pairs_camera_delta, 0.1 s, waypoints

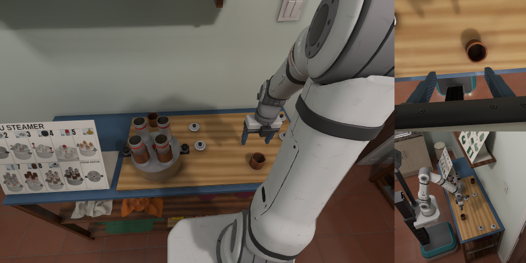R 221 35 702, 0 65 76, 100 -4 4, 80. Base. Camera 753, 0 -64 -77

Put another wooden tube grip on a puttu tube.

position x=+45 y=+46 z=+61 rotation rx=+0.6 ry=+0.5 rz=+0.3 | base forward=+0 left=+0 turn_left=+0.0
